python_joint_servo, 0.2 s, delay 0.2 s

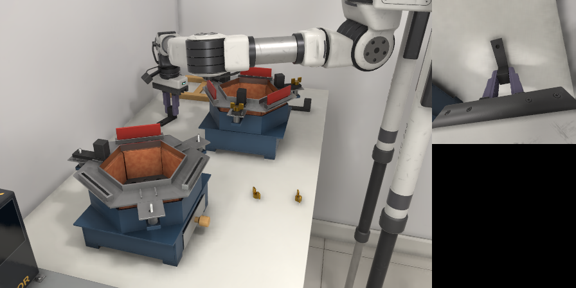R joints -30 90 101 88 90 79 -130, 785 -134 810, 0 0 -100, 95 -31 0, 22. Torso joints 629. Base. Camera 306 975 1369, 25 -83 -50, -96 -28 0
arm.servo_j([-0.520, 1.563, 1.756, 1.537, 1.573, 1.387, -2.271])
arm.gripper.move(0.022)
torso.move(0.629)
base.move(0.000, 0.000, 0.000)

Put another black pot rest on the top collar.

arm.servo_j([-0.540, 1.592, 1.733, 1.564, 1.550, 1.410, -2.282])
arm.gripper.move(0.000)
